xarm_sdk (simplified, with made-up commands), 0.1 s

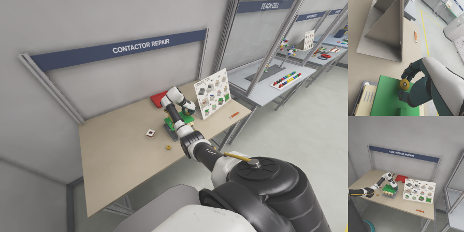R 517 -442 118, 1 1 -100, -29 -96 -1, 26, tips 15 26 124, 23 67 125, 7 68 124, -10 42 56, -22 42 51. Base. Head -32 46. Camera 61 -46 709, 59 -36 -72, -52 -85 0
arm.set_servo_cartesian([517.5, -441.6, 118.4, -179.6, -0.4, -16.7])
arm.set_gripper_position(231)
arm.move_thumb(14.7, 26.4, 123.8)
arm.move_index(23.2, 67.4, 125.3)
arm.move_middle(6.5, 67.6, 124.5)
arm.move_ring(-9.8, 42.2, 56.5)
arm.move_little(-22.2, 42.3, 51.2)
base.move(0.0, 0.0, 0.0)
head.move(-31.5, 45.9)

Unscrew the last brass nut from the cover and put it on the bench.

arm.set_servo_cartesian([517.0, -441.2, 119.0, -179.9, 0.1, -21.6])
arm.set_gripper_position(226)
arm.move_thumb(15.0, 27.1, 123.7)
arm.move_index(22.8, 67.0, 125.2)
arm.move_middle(6.5, 67.1, 125.0)
arm.move_ring(-9.9, 41.9, 56.7)
arm.move_little(-21.9, 42.3, 51.0)
base.move(0.1, 0.2, 0.0)
